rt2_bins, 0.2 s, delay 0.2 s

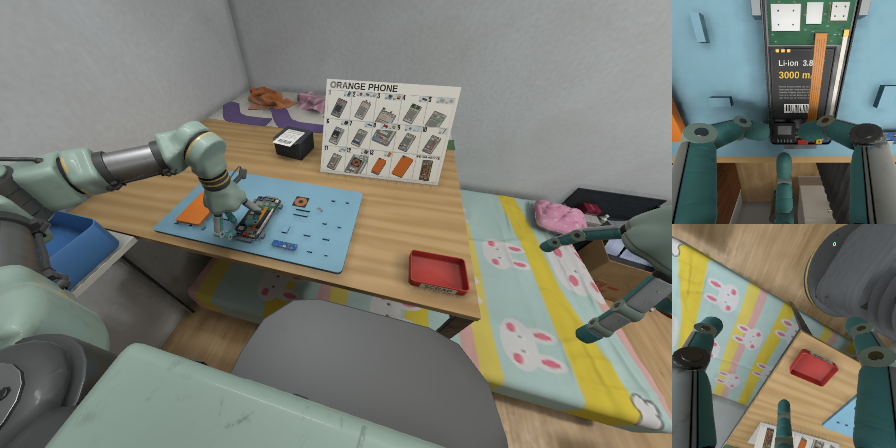R 334 -307 197, 0 0 -100, 0 100 0, 142, tips 0 -82 147, 71 41 147, -71 41 147. L 419 381 36, 0 0 -100, 50 -86 0, 36, tips 0 26 133, 23 -13 133, -22 -13 133. Base. Camera 100 21 501, 64 17 -75, 26 -97 0

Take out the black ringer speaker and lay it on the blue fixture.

0 128 128 128 128 128 128 0 128 128 128 128 128 128 128 128 128 128 128 125 128 128 128 192 128 128 128 128 128 128 128 128 128 128 128 128
